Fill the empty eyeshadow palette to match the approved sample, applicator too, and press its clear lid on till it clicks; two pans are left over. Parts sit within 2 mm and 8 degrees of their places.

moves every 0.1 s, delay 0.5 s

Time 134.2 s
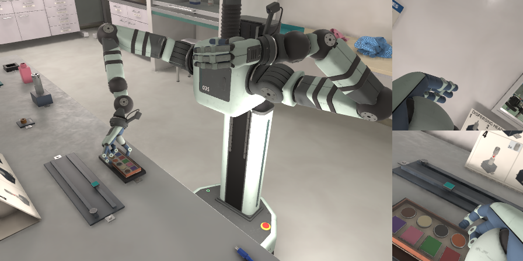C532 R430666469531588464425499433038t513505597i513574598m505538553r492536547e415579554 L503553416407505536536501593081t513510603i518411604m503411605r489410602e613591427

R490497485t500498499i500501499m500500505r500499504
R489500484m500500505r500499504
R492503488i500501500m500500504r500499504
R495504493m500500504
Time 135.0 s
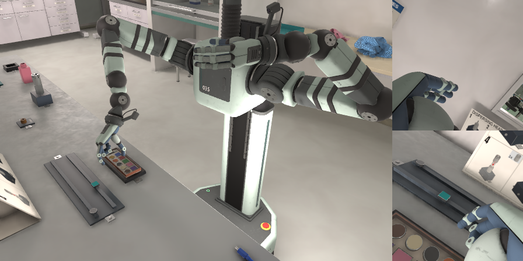C532 R425661462525593472425500433044t513501601i513578602m505537559r492535552e418571543 L503553416407505536536501593081t513510603i518411604m503411605r489410602e613591427

R501510501
R501512501
R502513502
R502513502t498502501
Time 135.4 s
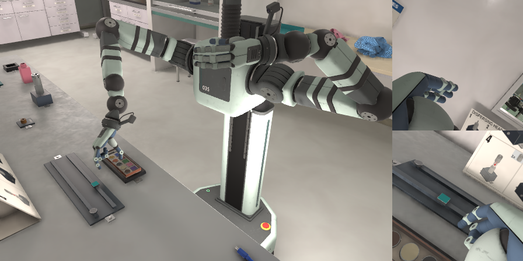C532 R424663460525593472425500433045t513500601i513579602m505537562r492534555e418573542 L504553417407504536536501593081t513510603i518411604m503411605r489410602e613591427

Rt497502501
Rt496503501
hold
Rt495503500
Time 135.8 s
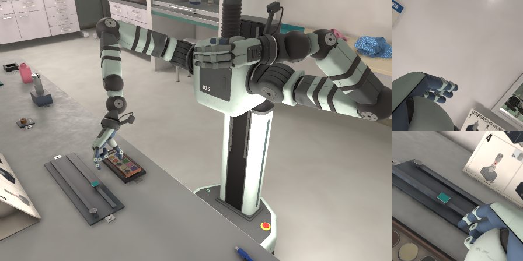C532 R424663460526592472425501433046t514499601i513579602m505537562r492534555e418573542 L504553417407504536536501593081t513510603i518411604m503411605r489410602e613591427

Rt495501502i500502502
R503509501t494498504i500503504
R503504501t494499504i500505503
R504501503t497501503
R504497504t496500500
